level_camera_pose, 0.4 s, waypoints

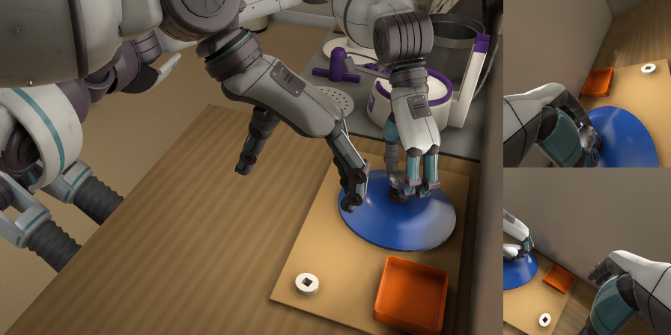R 54 408 475, 0 100 0, 93 0 -38, 119, tips 21 -14 152, 30 130 154, 6 130 155. L 269 589 680, 0 100 0, -28 0 96, 39, tips 22 -28 153, 30 -87 154, 6 -88 154. Base. Camera 676, 0 64 77, 100 1 0
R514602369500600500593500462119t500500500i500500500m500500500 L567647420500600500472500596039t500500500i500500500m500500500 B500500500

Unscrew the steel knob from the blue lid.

L568647420501600500431500572024t502474493i499518495m500509498
